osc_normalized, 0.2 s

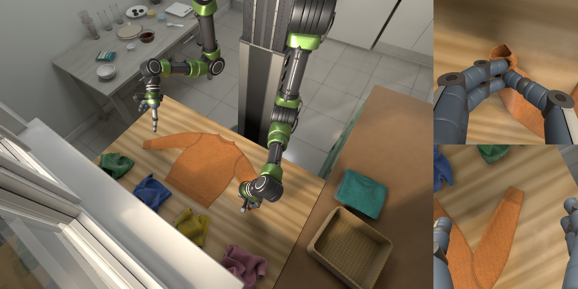R 484 -292 1008, 46 -19 -87, -39 -92 0, 126, tips 0 -75 146, 12 74 147, -12 74 147. L 529 302 877, -2 8 -100, 11 -99 -8, 0, tips 0 5 142, 12 -6 144, -12 -6 144. Base. Camera 820 407 1833, -40 -35 -85, -57 82 -7

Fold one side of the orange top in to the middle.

[0.000, 0.000, 0.000, 0.000, 0.000, 0.000, -1.00, 0.000, 0.000, 0.000, 0.000, 0.000, 0.000, 0.000, 0.000, 0.000, 0.019, -0.086, 0.093, 0.040, 0.006, 0.011, 1.00, 0.000, 0.000, 0.000, 0.000, 0.000, 0.000, 0.000, 0.000, 0.000, 0.000, 0.000, 0.000]
